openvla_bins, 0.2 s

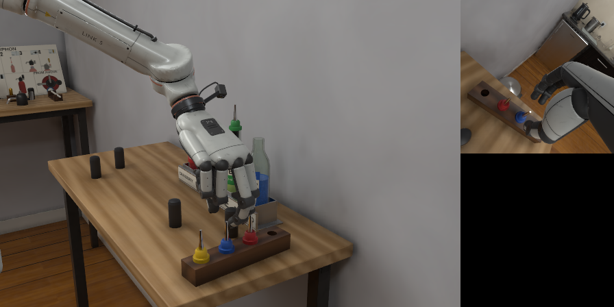R -9 108 931, 0 95 31, 66 23 -71, 50, tips 22 31 177, 34 102 178, 9 102 178, -14 57 94, -30 56 85. Base. Camera 507, -1 -95 -30

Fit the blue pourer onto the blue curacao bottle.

128 129 128 128 128 128 94 128 128 128 128 128 128 128 128 128 128 128 128 128 128 128 128 128 128
